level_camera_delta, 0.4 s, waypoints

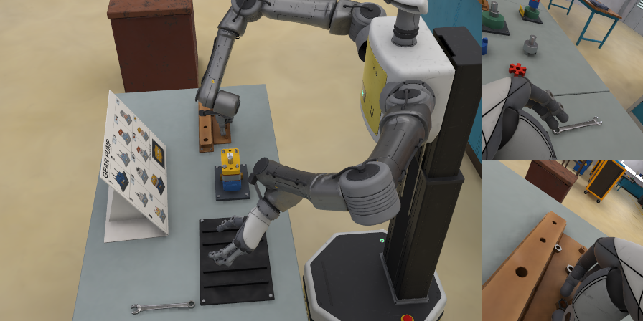R -109 1270 1611, -5 100 5, -3 -5 100, 9, tips 17 33 122, 18 69 124, 7 47 80, -11 44 71. L -97 1122 949, -78 59 23, 13 -21 97, 68, tips 12 -9 134, 26 -93 135, 7 -93 135, -11 -44 71. Base. Camera 1279, -2 66 75, 100 3 0

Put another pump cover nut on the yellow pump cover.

R500501500500500500491t500507500i501491500r500500500 L500500500500500500501t500500500i500500500m500499500r500500499 B500500500
